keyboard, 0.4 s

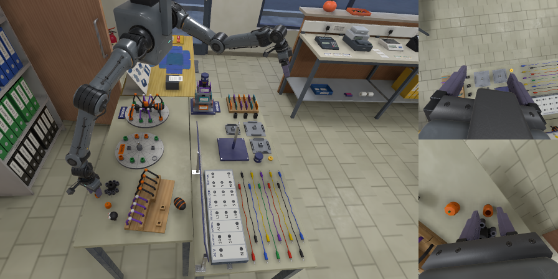R -503 1087 594, 0 100 0, -91 0 41, 39. L 490 613 1147, 50 87 -6, -21 5 -98, 94. Base. Camera 1133, 6 73 68, 100 -8 0

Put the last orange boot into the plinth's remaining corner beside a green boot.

R> d1 f23
